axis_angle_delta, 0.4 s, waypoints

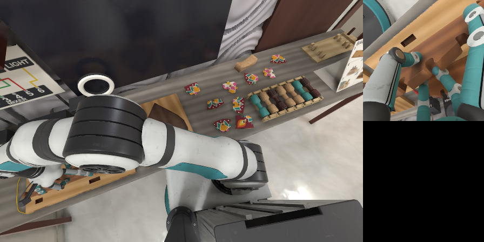R 159 619 163, 0 -1 -100, 98 21 -1, 13, tips 0 -16 146, 89 -29 145, 9 11 146, -8 11 146, -89 -29 145. Base. Camera 1 182 843, 43 -7 -90, -16 -99 0

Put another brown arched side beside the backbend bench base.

position: -2.8 4.5 -1.9; rotation: 0.94 0.33 0.08 0.4; gripper: 2.1; thumb: 0.0 3.3 -2.7; index: 0.0 0.0 0.0; middle: 0.6 -2.3 -1.1; ring: -0.4 -2.7 -1.4; little: 0.0 0.0 0.0
base: 0.0 0.0 0.0
